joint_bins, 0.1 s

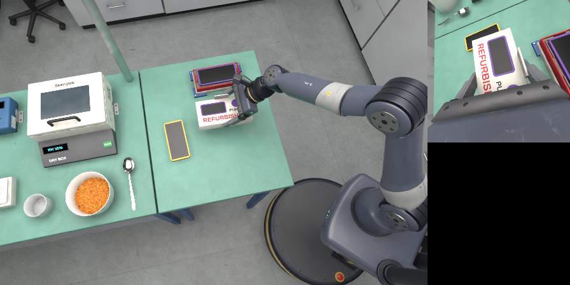R joints 11 44 77 -124 -44 -91, 668 13 94, 51 49 -71, 69 -72 -1, 95. Torso joints 519. Base. Camera 454 383 977, 19 -27 -94, -83 -56 -1

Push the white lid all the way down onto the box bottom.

133 135 112 122 119 134 214 128 128 128 128
